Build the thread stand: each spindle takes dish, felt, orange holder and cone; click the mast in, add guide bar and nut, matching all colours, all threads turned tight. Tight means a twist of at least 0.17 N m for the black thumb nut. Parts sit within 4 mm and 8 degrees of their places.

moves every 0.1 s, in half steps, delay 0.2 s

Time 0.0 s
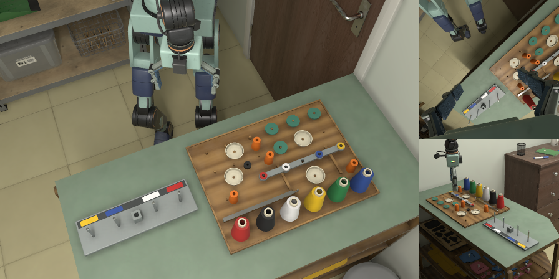C560 R478737424500600500599500490138e462627500

hold
B501501504
B505502515
B510504530
B514507545
B518509557
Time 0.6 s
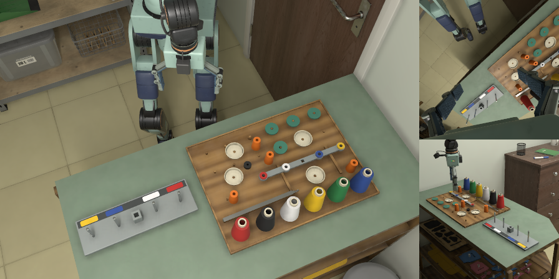C560 R482737423500600500600500493138e462627499

B521511565
B522512571
B522512572
B521511570
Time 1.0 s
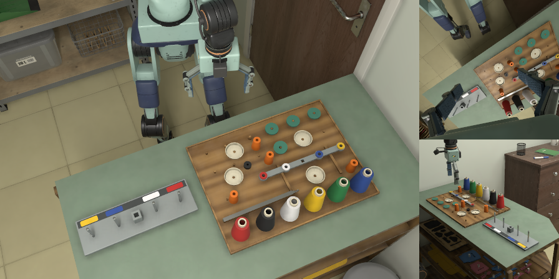C560 R504737420500600500599500510138e470627493

B520510565
B517509555
B514507545
B510505531
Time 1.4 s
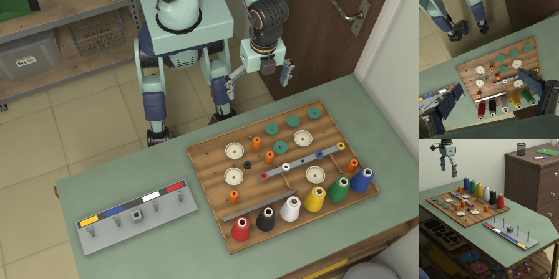C560 R529737423499600500595501531138e482627486

B505502516
hold
hold
hold
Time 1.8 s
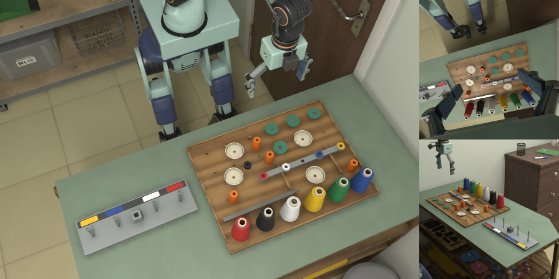C560 R539737425499600500592501538138e488627484

hold
R500498500500500500460
R498486499500496500460
R495478493499490502460
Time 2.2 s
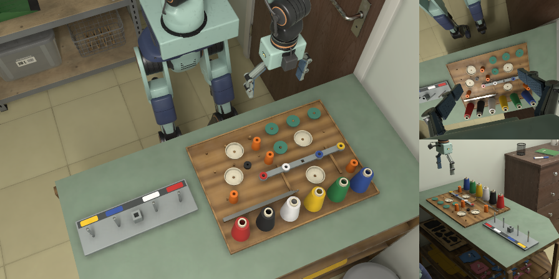C560 R539737425499600500593501538138e488627484

R488500480496474507460
R479532467494456511460
R471560456493440514469
R463574449494430517500
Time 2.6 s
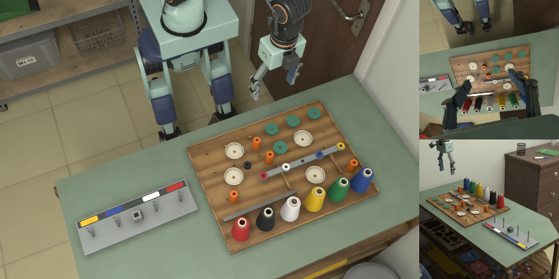C560 R537736422496600498586504551094e488627484

R462576447494426520500
R463578445497426523500
R464576448499428524500
R464576448501428525500
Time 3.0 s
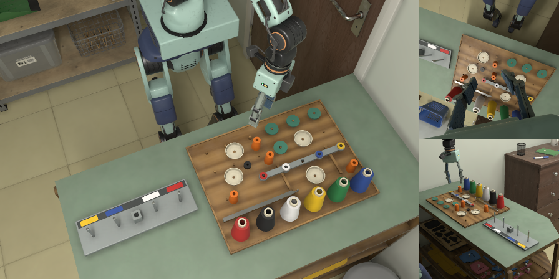C560 R529752411486599490548515587070e493630475

R464576448502428526500
R465576446504430527500
R463576445505430530500
R462576447507432531500
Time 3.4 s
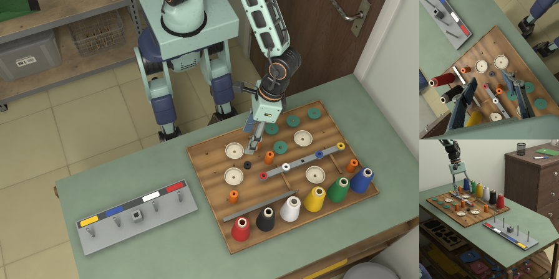C560 R521768400475595482493517598070e500637462

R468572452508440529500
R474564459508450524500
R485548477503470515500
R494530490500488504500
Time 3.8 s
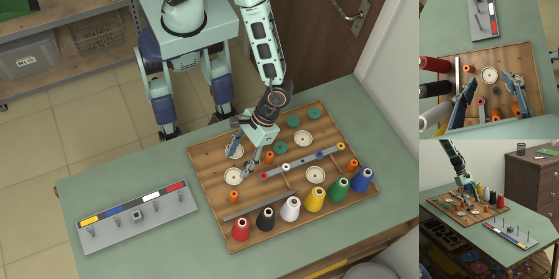C560 R514784389466590475446503584070e507648450

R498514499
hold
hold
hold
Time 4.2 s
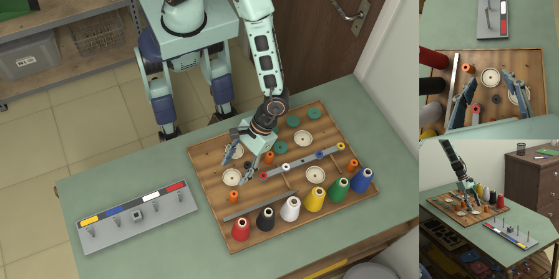C560 R513790387465589472438500579070e511653446

hold
R495498497500502500500
R488498494500504500500
R487498491500504500500
R490500493500504500500
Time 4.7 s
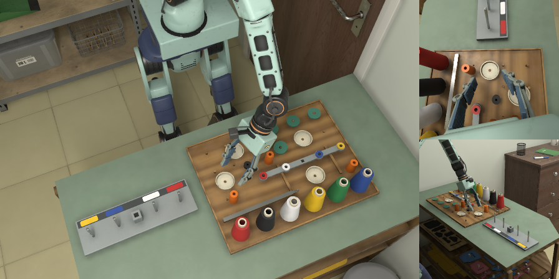C560 R512790387464589472439500579070e511653446

hold
R500500500
hold
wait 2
R496490500500486504500
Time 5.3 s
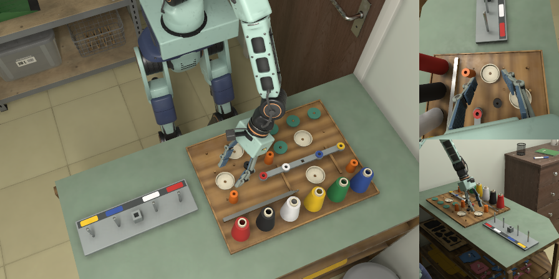C560 R510790386464589473441500581070e510654445

R492484498501468507500
R487488495501450507500
R483498494503436504500
R484504496503436499500
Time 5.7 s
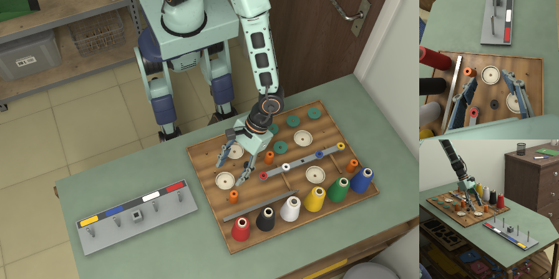C560 R509788385466588468428498570070e509652447

R488504496501444494500
R495506497499462493500e506492514
R496510503500478496500
R499508502e504502500
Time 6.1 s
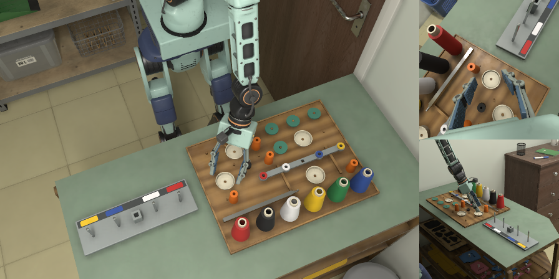C560 R506788384484589457405499533070e508647452

R498502499500498500500
hold
R500500500
hold
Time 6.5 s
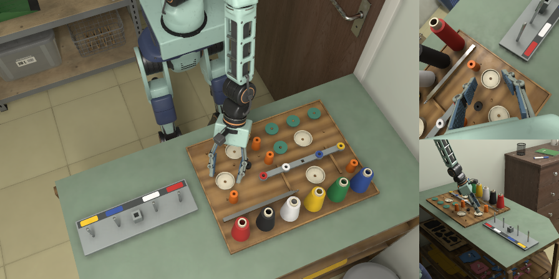C560 R506790385488589457404500527070e508647452

hold
R498518499
R498534499
R499534497
R503524499
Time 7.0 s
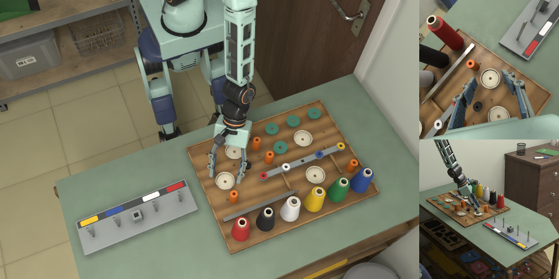C560 R505792385488589457404500527070e508648451

R502512501
hold
hold
hold
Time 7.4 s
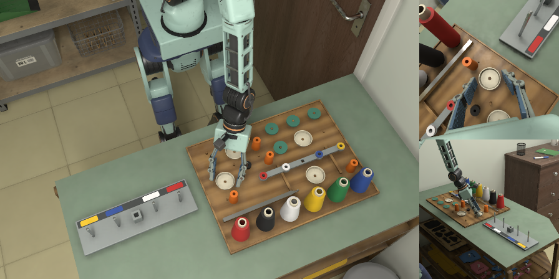C560 R506797385488589457404500527070e506652445

R500500500500500500483
hold
hold
hold
hold
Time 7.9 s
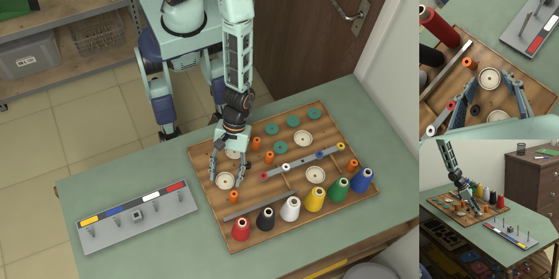C560 R506797385488589457404500527061e506652445

hold
R500498500
R500478500
R496454500502500501500
R485438494501504503500e510464550
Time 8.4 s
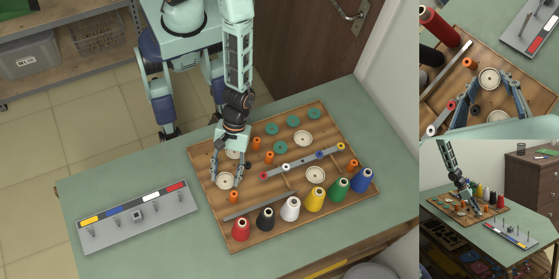C560 R505796385488589457404500527057e506652445

R478436486499506502500e466462530
R460442482501508503500e431464512
R438446472503512504500e419470501
R421456466503516504500
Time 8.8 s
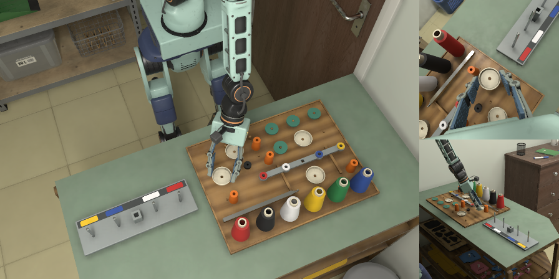C560 R502783383486589457404499530057e505644454

R411470459503518504500
R406482456503518504500
R404488455500518504500
R404492455498518504500
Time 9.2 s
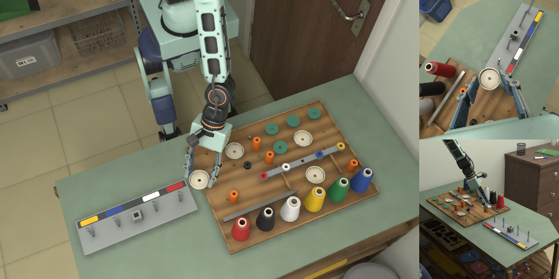C560 R484774375478589461409496541057e490640453

R406492456498518504500
R402494454499520502500
R404494455497518501500
R406492456497518501500
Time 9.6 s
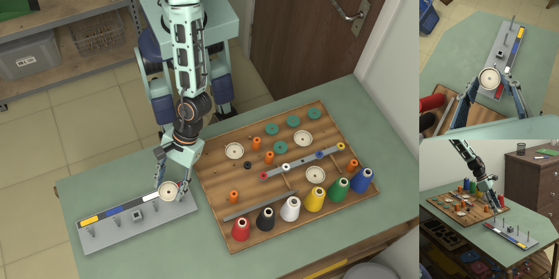C560 R464773365471589465416494553057e480643447

R404492455497518501500
R404494455498518499500
R403492457496518498500
R404492455496516495500
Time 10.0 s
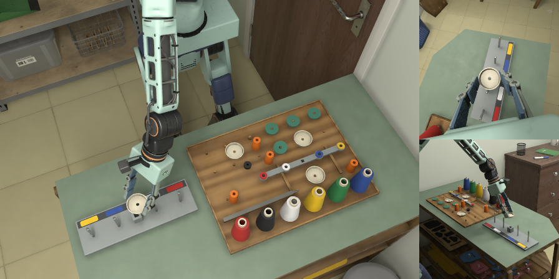C560 R443772355467589468424494565057e470647441

R406494456496516495500
R408500457497516496500
R422512464496514498500
R440520471496510498500
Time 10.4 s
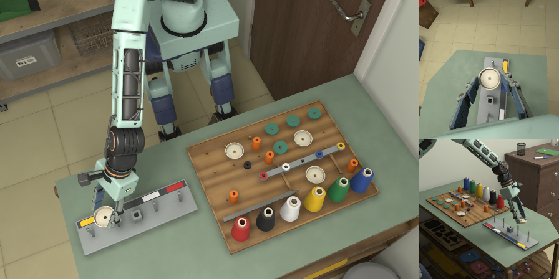C560 R422770346466589471433498574057e458654436

R467522485
R489520494497502501500
hold
R502502501
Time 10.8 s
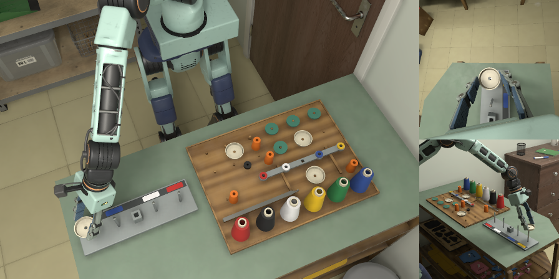C560 R411774341465590472438500578057e450662432

hold
hold
hold
R499508502503500499500
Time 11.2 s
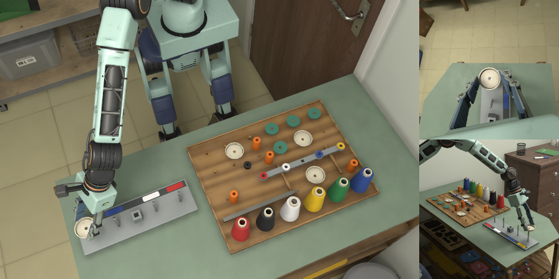C560 R411775341465589472438500578057e451662431

R495514504
R495520504
R499522502
R502534501
R500550500
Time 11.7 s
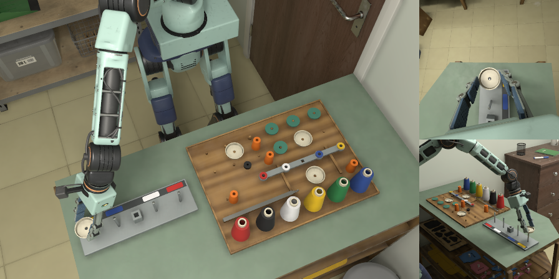C560 R410778341465590473438500578057e450664431

R498560499
R500562500
R500550500
R500532500
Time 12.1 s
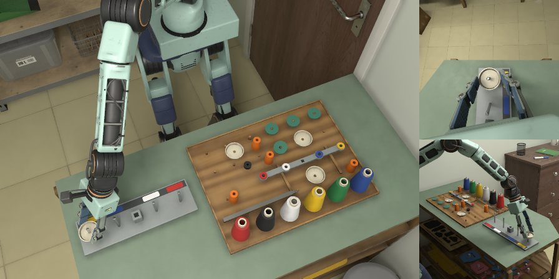C560 R411788341465590473438499578057e450669427

R502514501
hold
hold
R500500500500500500512
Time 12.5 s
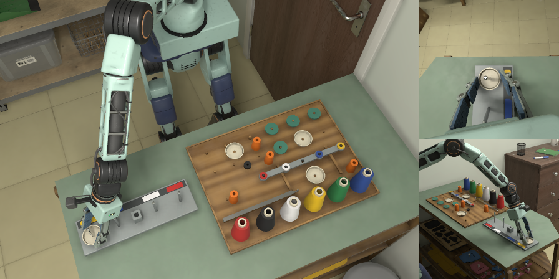C560 R411795341465589472438500578057e451674424

hold
hold
hold
R500496500
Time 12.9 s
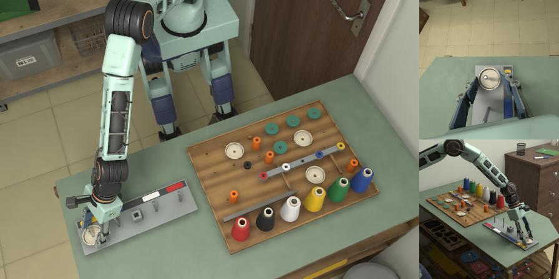C560 R411795341465589472438500578059e451674424

R500474500
R504450505
R524428515500498500500
R547422522500496500500
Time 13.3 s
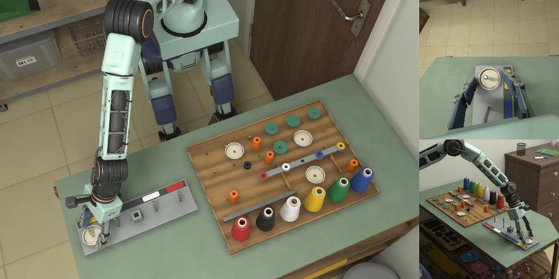C560 R411793341465589472438500578070e451672425

R570436534502494501500
R586458542503492499500
R595480547503492499500
R597494548500492500500
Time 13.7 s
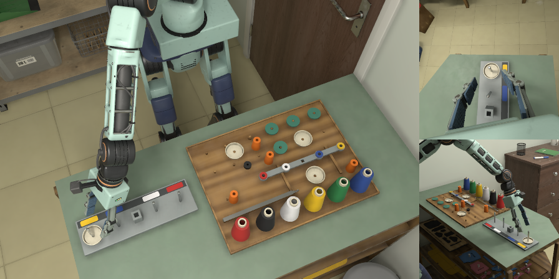C560 R420778346465589471436500576070e456659433

R599500549500492500500
R599502549503494499500
R599502549503494499500
R599504549503492499500
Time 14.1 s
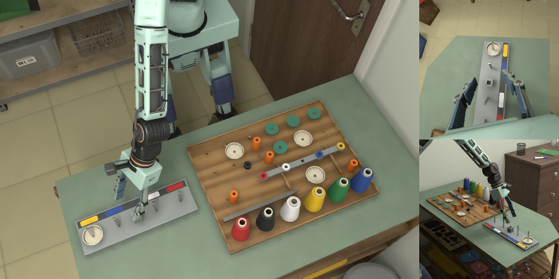C560 R438776355467589469431500573070e469649439

R598504551501492498500
R598504551501492498500
R599502549502492501500
R600502550502492501500
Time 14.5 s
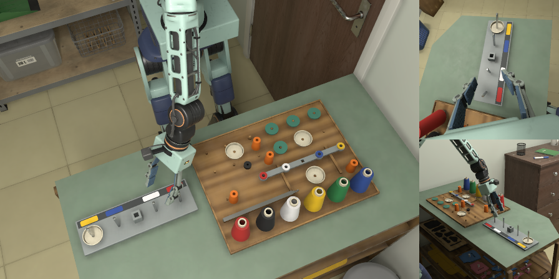C560 R462776367470590468427500568070e481644445

R599502549500492500500
R596504550501492498500
R596504550503492499500
R599502549501492498500
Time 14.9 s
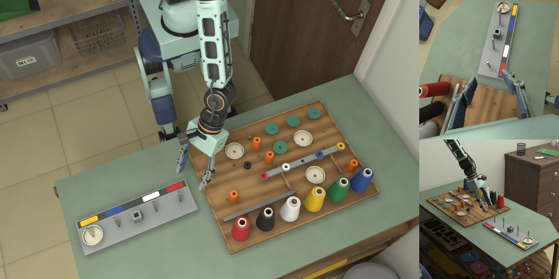C560 R484776378471589466423499563070e493641452

R597502548500492500500
R599502549500492500500
R599504549502492501500
R599504549502492501500
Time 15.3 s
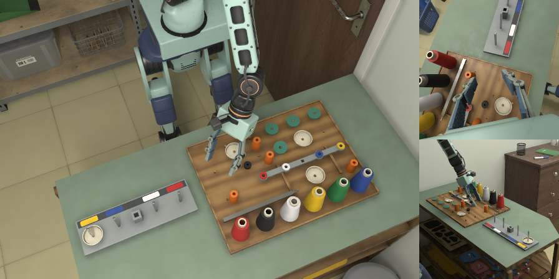C560 R505777389474590464419500559070e501640458

R597502548501494498500
R596502550501492498500
R596502550500492500500
R599504549500492500500
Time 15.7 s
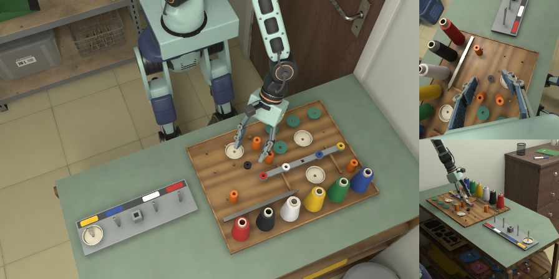C560 R526777399475590463416499554070e510642462

R601502548500492500500
R597504548500492500500
R597512548500492500500
R591524547500492500500
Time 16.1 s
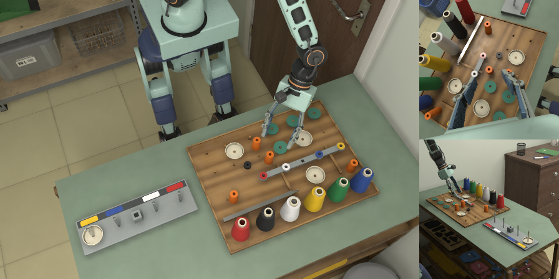C560 R548778410477589461413499549070e518645465

R570542534498494499500e554538512
R547552522499496497500e550540508
R523546512
R507530504
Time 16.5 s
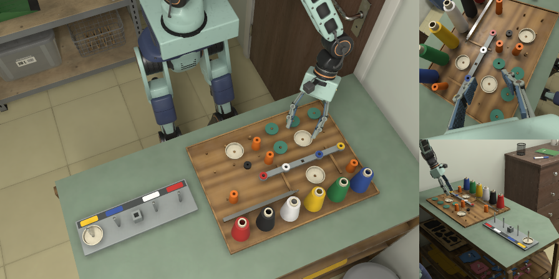C560 R566783419479589460410499545070e529652468

R502514501
hold
hold
hold
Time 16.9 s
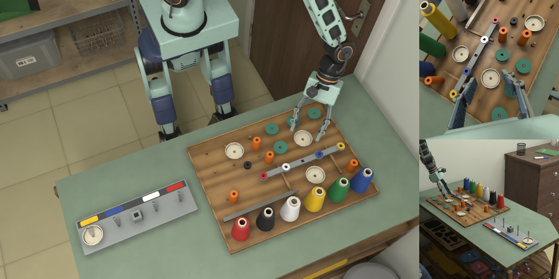C560 R570790421480589460410499544070e534657468

hold
R498516499
R498532499
R498536499
R500526500500498500500
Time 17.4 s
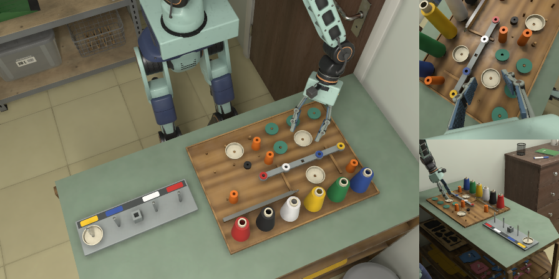C560 R569790421480589460410500544070e535657467

R500512500
hold
hold
R500500500500500500483
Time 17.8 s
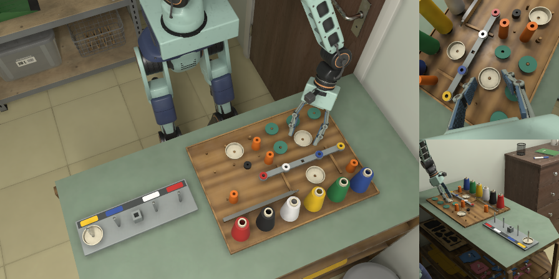C560 R569797421480589459410500543070e538661467

hold
hold
hold
R500496500
